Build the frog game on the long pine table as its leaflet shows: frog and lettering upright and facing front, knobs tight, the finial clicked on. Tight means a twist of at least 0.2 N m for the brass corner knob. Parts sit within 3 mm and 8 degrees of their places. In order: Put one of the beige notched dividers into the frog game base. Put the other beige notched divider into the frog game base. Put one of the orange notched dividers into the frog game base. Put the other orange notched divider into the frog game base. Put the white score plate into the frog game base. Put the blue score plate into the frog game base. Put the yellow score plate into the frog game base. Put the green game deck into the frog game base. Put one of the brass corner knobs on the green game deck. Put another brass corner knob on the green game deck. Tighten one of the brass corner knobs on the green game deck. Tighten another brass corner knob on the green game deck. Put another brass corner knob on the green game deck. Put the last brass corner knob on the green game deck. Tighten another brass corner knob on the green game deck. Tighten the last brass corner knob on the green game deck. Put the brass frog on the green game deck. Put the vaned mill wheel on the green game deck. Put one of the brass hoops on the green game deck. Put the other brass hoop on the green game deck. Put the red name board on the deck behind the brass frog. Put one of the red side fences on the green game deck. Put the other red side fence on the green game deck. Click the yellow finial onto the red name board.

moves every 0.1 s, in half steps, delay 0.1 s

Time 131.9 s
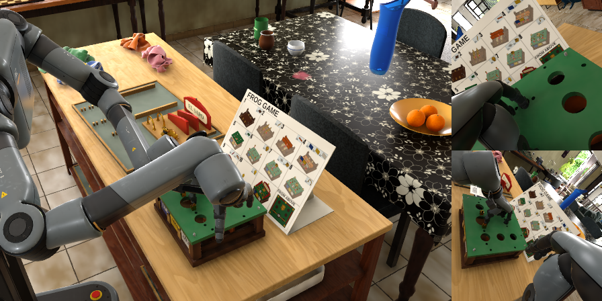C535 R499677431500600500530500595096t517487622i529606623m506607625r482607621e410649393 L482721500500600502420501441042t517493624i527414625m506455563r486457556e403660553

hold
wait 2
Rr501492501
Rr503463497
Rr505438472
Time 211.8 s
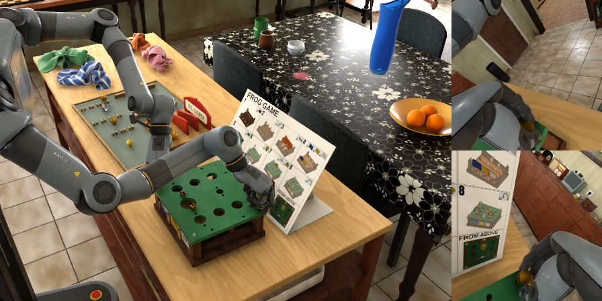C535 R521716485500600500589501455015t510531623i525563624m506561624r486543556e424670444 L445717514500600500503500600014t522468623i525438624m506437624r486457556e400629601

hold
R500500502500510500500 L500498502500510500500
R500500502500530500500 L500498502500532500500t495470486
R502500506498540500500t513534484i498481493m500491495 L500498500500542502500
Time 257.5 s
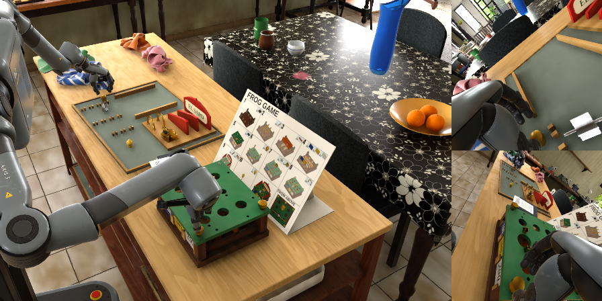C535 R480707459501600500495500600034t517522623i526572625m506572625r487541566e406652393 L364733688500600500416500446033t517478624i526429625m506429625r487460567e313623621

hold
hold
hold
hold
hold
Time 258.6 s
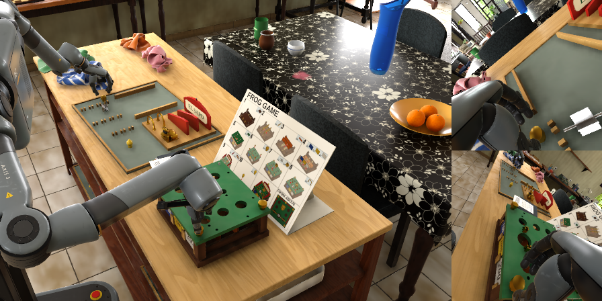C535 R480707459501600500495500600034t517522623i526572625m506572625r487541566e406652393 L364734688500600500416500446033t517478624i526429625m506429625r487460567e313624621

R500526504 L498526498
R500530504 L500532498
R500528502 L500528500
R500518500 L502516500
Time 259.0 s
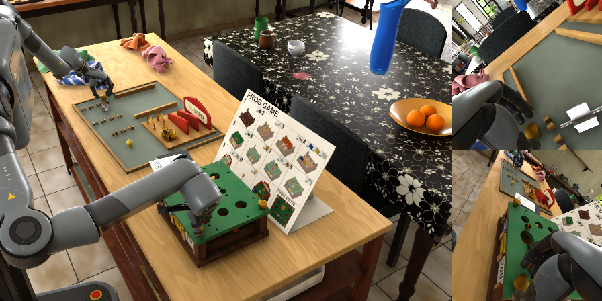C535 R480713459501600500495500600034t517522623i526572625m506572625r487541566e406655394 L363740688500600500416500446033t517478624i526429625m506429625r487460567e314630621

hold
L500500500
hold
Rt500503500i500497500m500497500 Lt500497500i500503500m500503500
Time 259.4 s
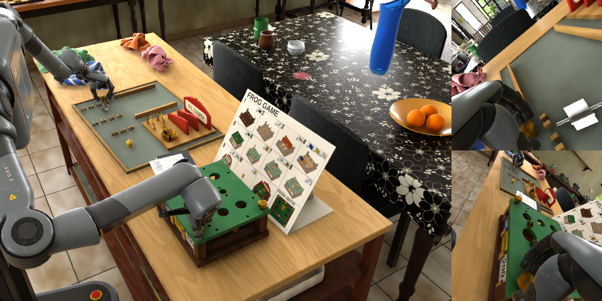C535 R480714459501600500495500600034t517522623i526572625m506572625r487541566e406655395 L363741688500600500416500446033t517478624i526429625m506429625r487460567e314630621

Rt500506500i500495500m500495500 Lt500495500i500505500m500505500
Rm500495500 Lt500495500m500505500
Rt500505500i500495500m500495500 Lt500495500i500505500m500505500
Rt500504500i500495500m500495500 Lt500496500i500505500m500505500
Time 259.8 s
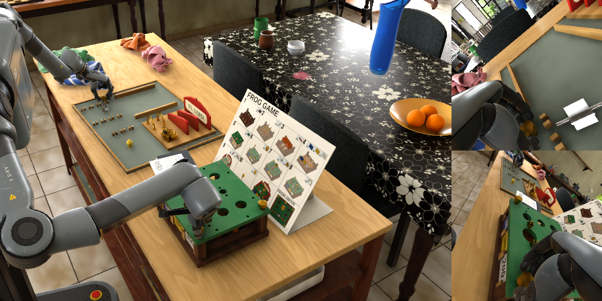C535 R480714459501600500495500600023t517527624i525567625m506566625r487541566e406655395 L363741688500600500416500446023t517473624i525434625m506434625r487460567e314630621

Ri500495500m500495500 Lt500496500i500505500m500505500
Rt500499500i500495500m500500499 Lt500499500i500501500m500501500
Rt501504499i500498499m500497499 Lt501492498i500503499m500503498r500500499
Rt501512496i500495498m500494497r500500498 Lt502484496i500506498m500506497r500500497
Rt502518495i499493497m500491497r500500497 Lt502480493i499509497m500509496
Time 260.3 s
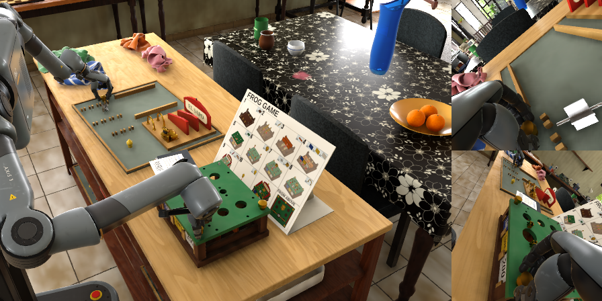C535 R480714459501600500495500600019t517529623i525563625m506564625r487541566e406655395 L363741688500600500416500446019t517471624i525436625m506436625r487460566e314630621

Rt501514496i500494498m500493497 Lt502481494i499509497r500500497
Rr500500497 Lt502481494i499511497m500511496r500500497
Rr500500497 Lr500500497
Lr500500497
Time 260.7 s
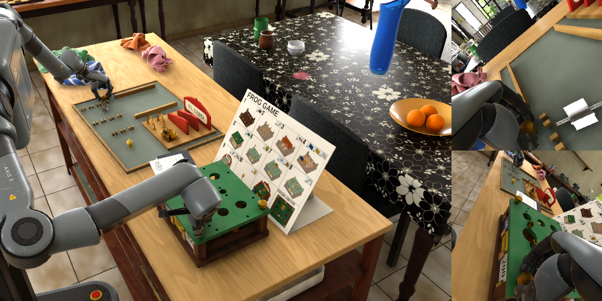C535 R480714459501600500495500600018t517530623i525563624m506564624r487541562e406655395 L363741688500600500416500446017t517470623i525437625m506436625r487460562e314630621

Rt501514496r500500497 Lm500510496r500500497
Ri500494498
Ri499493498m500492497r500501497 Lr500499497
Rt502515496 L498498500
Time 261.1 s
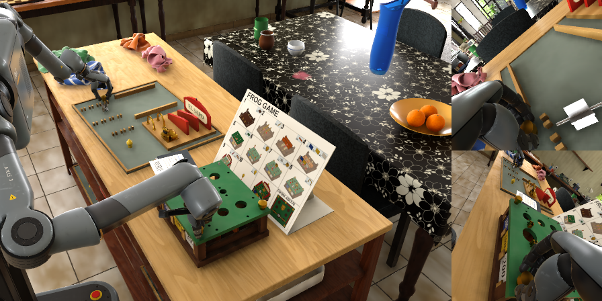C535 R480714459501600500495500600018t517530623i525563624m506564624r487541559e406655395 L364741688500600500416500446017t517470623i525437625m506436625r487460559e314630621

Rr500501498
Rr500501498 Lr500499499
Rt502516495r500501499
Ri499492498
Rm500491497
Rt502517495 L500490500
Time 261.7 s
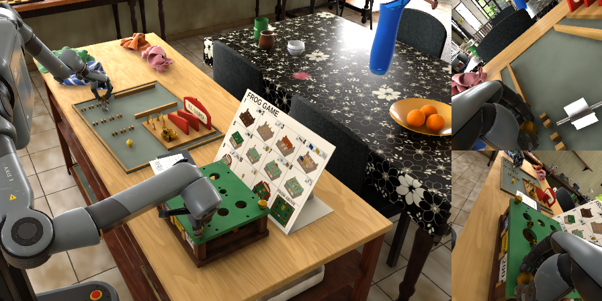C535 R480714459501600500495500600018t517530623i525563624m506564624r486542557e406655395 L363741688500600500416500446017t517470623i525437625m506436625r487458557e314630621

L498472500
Rt502518494 L507456489500498500500
Ri499491497 L526448470
L545458449498498500500
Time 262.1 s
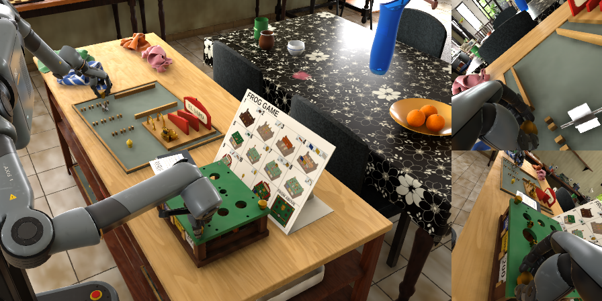C535 R480714459501600500495500600018t517530623i525563625m506564625r486542557e406655395 L364734686500600500417500445017t517470623i525437625m506436625r487458557e310622621

L561474430498498500500
L569484421500496500500
L571486421500496500500
L569486423500496500500e479526485
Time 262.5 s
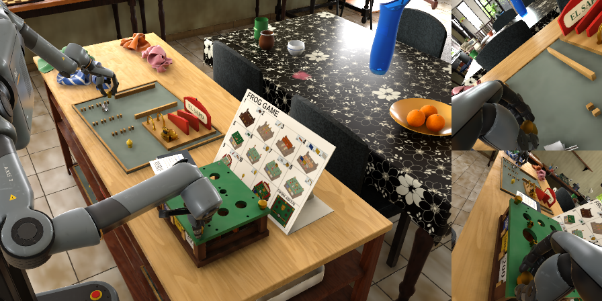C535 R480714459501600500495500600018t517530623i525563624m506564625r486542557e406655395 L376729673500600499418499443017t517470623i525437625m506436625r487458557e304622617

Re502494498 L571486423500496500500e489530491
L571488421500496498500e497536492
L571488421500496498500e502536494
L571488421e512542497
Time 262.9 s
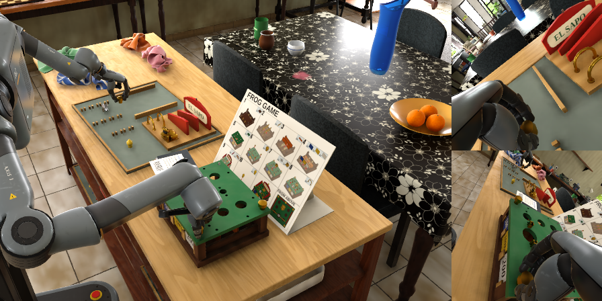C535 R480714459501600500495500600018t517530623i525563624m506564625r486542557e407654394 L393726653500600500420500440017t517470623i525437625m506436625r487458557e301631614

L571488421498496500500e520544501
L571488419e526544502
L569488419500496500500e532548502
L569488421500496500500e542552501
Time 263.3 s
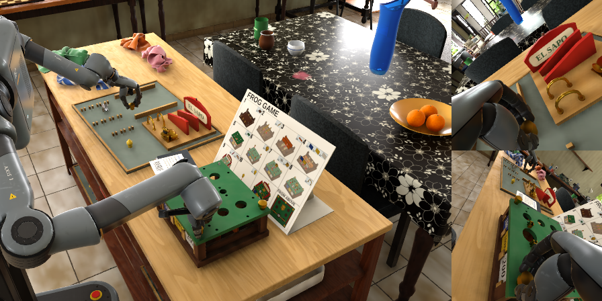C535 R480714459501600500495500600018t517530623i525563624m506564625r486542557e407654394 L409723635500600499422499438017t517470623i525437625m506436625r487458557e307642614

L569488421500496498500e548556499
L569488423500496498500
L571488421500496500500
L571486421498496500500
